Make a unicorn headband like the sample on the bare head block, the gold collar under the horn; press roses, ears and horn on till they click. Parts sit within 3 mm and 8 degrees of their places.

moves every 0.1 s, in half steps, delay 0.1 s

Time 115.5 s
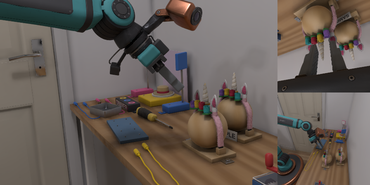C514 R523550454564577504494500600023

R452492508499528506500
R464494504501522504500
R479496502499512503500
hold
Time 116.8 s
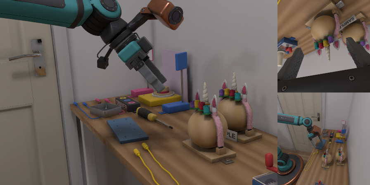C514 R514549455561579492513501599089

hold
hold
R498478501503498498460
R503458501506498494460
R521436496508500490460
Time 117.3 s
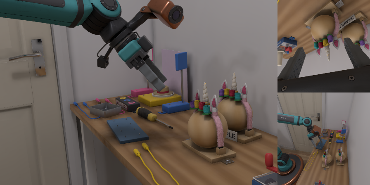C514 R514547455561579493512500599064

R545428492508502487460
R571426487507506488465
R581432485505506489500
R577460485503506493500
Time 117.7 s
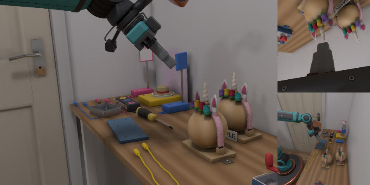C514 R523535454566575495514494599000

R561498486501502497500
R534548490496500505500
R511586495492496510500
R499602498492496513500
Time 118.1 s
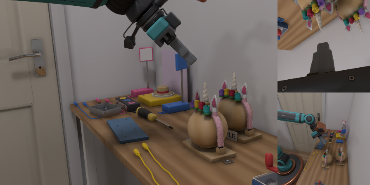C514 R533537452566575494515495599000

R497598499492496513500
R505574497
R512550497498498504500
R513524498
